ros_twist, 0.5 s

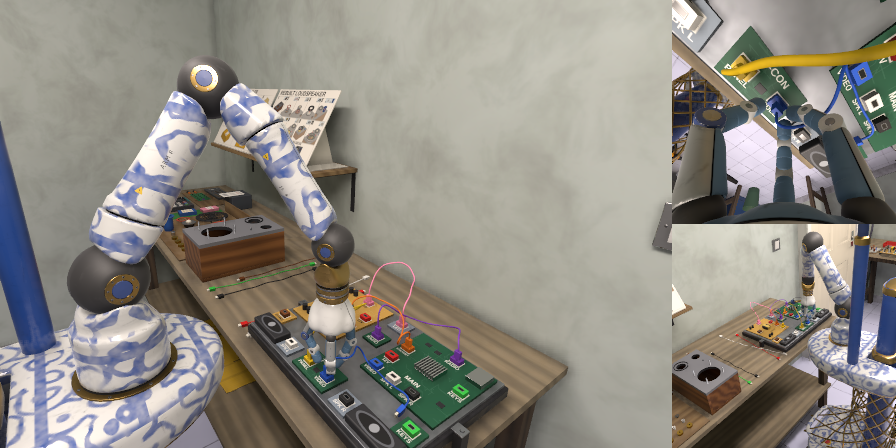R 385 -150 90, 2 2 -100, 36 -93 -1, 21, tips 0 -32 147, 10 6 147, -10 6 147. Base. Camera 17 -637 588, 57 75 -33, 80 -60 2

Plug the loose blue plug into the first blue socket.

twist: {linear: {x: -0.010, y: 0.000, z: 0.000}, angular: {x: 0.00, y: 0.00, z: -0.96}}
gripper: {position: 0.021}
thumb: {thumb_x: 0.000, thumb_y: 0.000, thumb_z: 0.000}
index: {index_x: 0.000, index_y: 0.000, index_z: 0.000}
middle: {middle_x: 0.000, middle_y: 0.000, middle_z: 0.000}
cmd_vel: {linear: {x: 0.000, y: 0.000}, angular: {z: 0.000}}
